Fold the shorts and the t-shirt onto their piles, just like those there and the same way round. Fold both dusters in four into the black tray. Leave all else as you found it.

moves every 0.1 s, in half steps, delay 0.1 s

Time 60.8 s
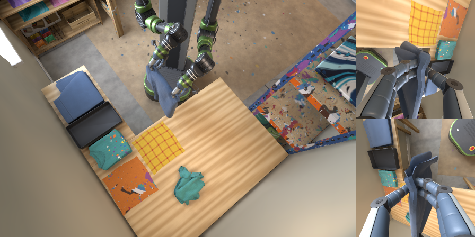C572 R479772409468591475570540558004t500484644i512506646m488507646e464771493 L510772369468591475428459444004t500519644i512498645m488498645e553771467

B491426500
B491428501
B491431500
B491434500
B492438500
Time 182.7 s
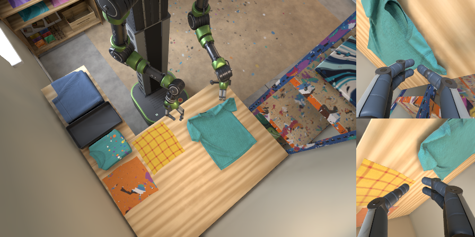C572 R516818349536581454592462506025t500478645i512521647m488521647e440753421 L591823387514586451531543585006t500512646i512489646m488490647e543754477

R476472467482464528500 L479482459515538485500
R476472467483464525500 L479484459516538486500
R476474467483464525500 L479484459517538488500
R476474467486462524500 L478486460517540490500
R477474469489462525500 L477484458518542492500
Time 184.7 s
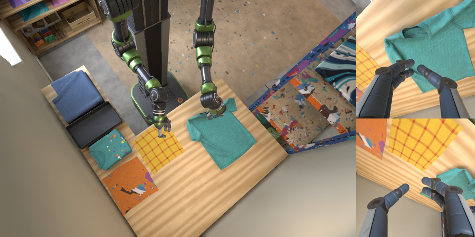C572 R499794321525590464530528591025t500478645i512521647m488521647e442752429 L570810350498600494600502498006t500512646i512489646m488490647e547747439

R491486484494480511500 L483494477509524496500
hold
hold
L499500503
hold
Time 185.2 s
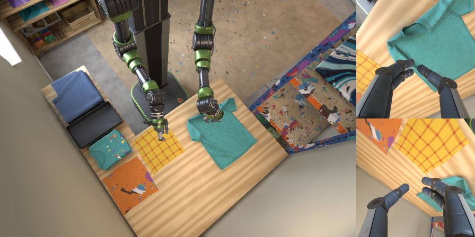C572 R497791317523591465514533593025t500478645i512521647m488521647e444752428 L566809344500600501598500481006t500512646i512489646m488490647e545744434

R501500502
hold
hold
L501502502
L503502503
R502500504
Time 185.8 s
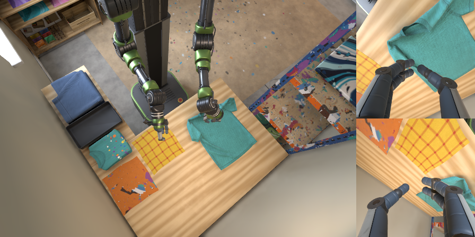C572 R497791317523591464515533593025t500478645i512521647m488521647e444752428 L566809344500600500598500481006t500512646i512489646m488490647e545744434

hold
hold
hold
R499502503
R499508503e501508497 L499508503e501506497
R499522503e501520497 L499522503e501520497
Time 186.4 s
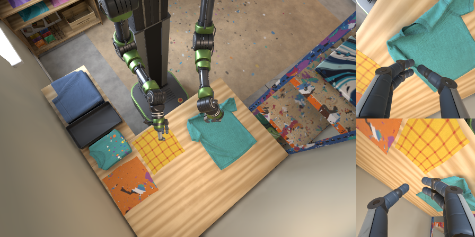C572 R497791317523591464515533593025t500478645i512521647m488521647e444752428 L567809344500600500598500481006t500512646i512489646m488490647e546744434

R501538502e501538497 L499538503e501536497
R501554502e501548497 L501554502e501548497
R501564502e502554499 L501564502e501552497
R501566502e502554499 L501564502e501552497
R499560503e502554499 L501560502e501552497
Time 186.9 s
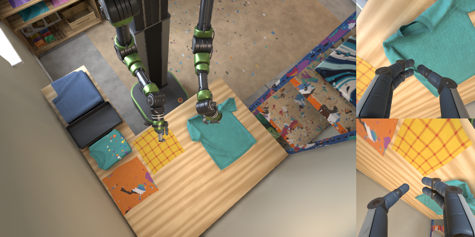C572 R497801317523591464514533593025t500478645i512521647m488521647e444759428 L567818344500600500598500481006t500512646i512489646m488490647e546751433

R499554503e502554499 L499554503e501552497
R500552504e502554499 L499554503e501552497
R500552504e501554497 L499552503e500552500
R501554502e501554497 L501554502e501552497
R501552502e501554497 L501552502e502552499
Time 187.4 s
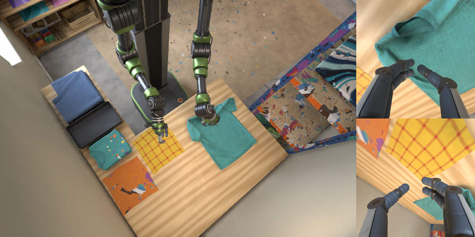C572 R497812317523591464515533593025t500478645i512521647m488521647e444770428 L566830344500600500598500481006t500512646i512489646m488490647e546762433

R501552502e501554497 L501552502e501552497
R499550503e502554499 L499552503e500552500
R499546503e502554499 L499546503e500554500
R499532503e501546497 L499534503e500546500
hold
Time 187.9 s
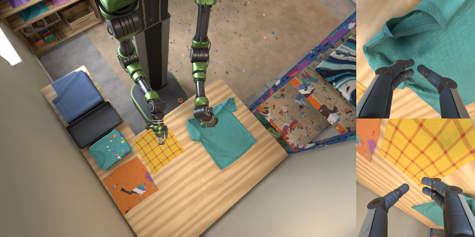C572 R497823317523591464515533593025t500478645i512521647m488521647e444782428 L566840344500600500598500481006t500512646i512489646m488490647e546773433

hold
hold
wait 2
L501508502
L502514505
L503524512
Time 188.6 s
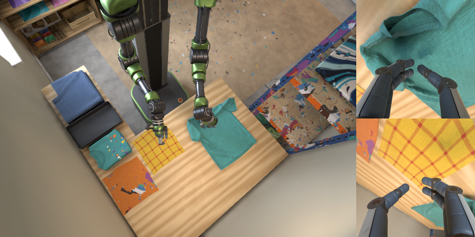C572 R497824317523591464515533593025t500478645i512521647m488521647e444785428 L566842344500600500598500481006t500512646i512489646m488490647e546777434

L502530519
L503532527
L504528533
L506518537
L506510539
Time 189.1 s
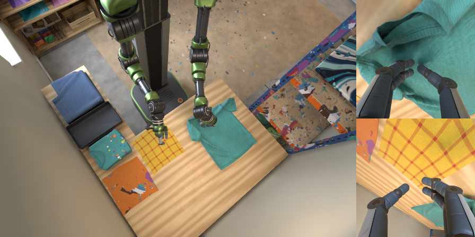C572 R497824317523591464515533593025t500478645i512521647m488521647e444785428 L567847348500600500598500481006t500512646i512489646m488490647e546778437

R501502502 L506506543
L506504543
L504504544
L504502544
L504502544
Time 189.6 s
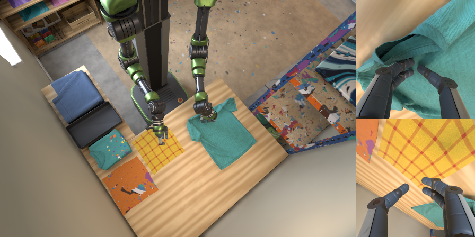C572 R497824317523591464515533593025t500478645i512521647m488521647e444785428 L568848356500600500598500481006t500512646i512489646m488490647e546782445

L504502544
L502502543
L502502543
L502502543
L502502543
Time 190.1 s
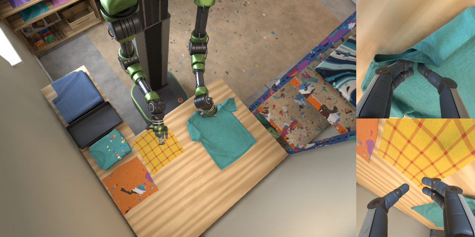C572 R497824317523591464515533593025t500478645i512521647m488521647e444785428 L569848365500600500598500481006t500512646i512489646m488490647e545784454

L499500542
L500502544
L499502542
L498502545
L497500543
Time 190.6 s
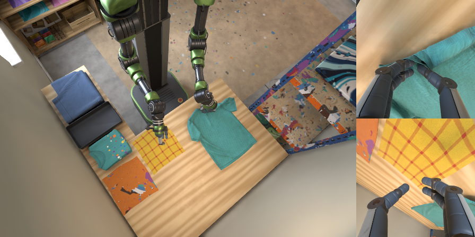C572 R497824317523591464515533593025t500478645i512521647m488521647e444785428 L569848374500600500598500481006t500512646i512489647m488490647e545786463

L497500543
L497502543
L497502543
L497500543
L497500543
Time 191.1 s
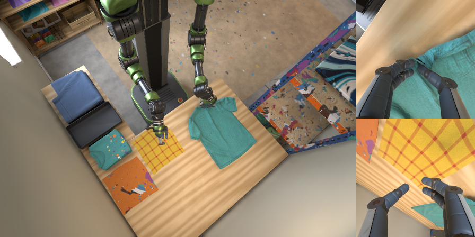C572 R498824317523591464515533593025t500478645i512521647m488521647e444785428 L569848382500600500598500481006t500512646i512489647m488490647e544787472

L497500543
L495502544
L497502537
L498500529
hold
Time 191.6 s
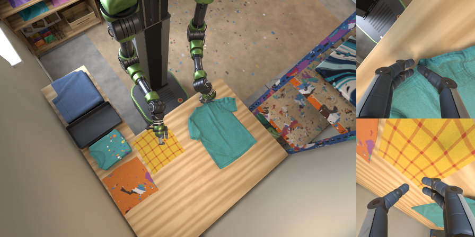C572 R498824317523591464515533593025t500478645i512521647m488521647e444785428 L568848391500600500598500481006t500512646i512489647m488490647e544787480

hold
L499502503
hold
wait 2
L499486507498502501500t500504500i500496500m500495500
L499466513t500510500i500490500m500489500
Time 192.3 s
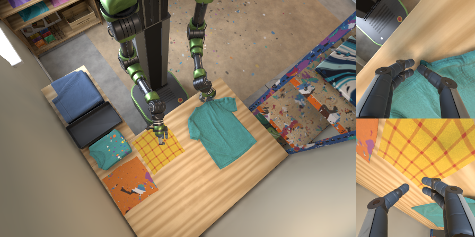C572 R498824317523591464515533593025t500478645i512521647m488521647e444785428 L568848393500600500598500481006t500512646i512489647m488490647e543786482

L506438508m500490500
L516418497500504500500
L526408480
L531410466500506500500
L530424465
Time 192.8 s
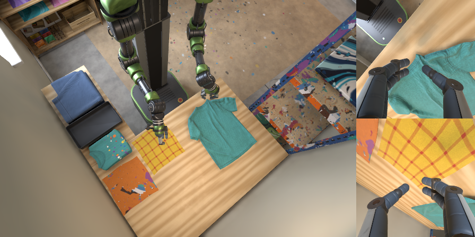C572 R498824317523591464515533593025t500478645i512521647m488521647e444785428 L571833392500600499598500479025t500522646i512479647m488479647e543786483

L524442472
L516466482500502500500
hold
L502496499
hold
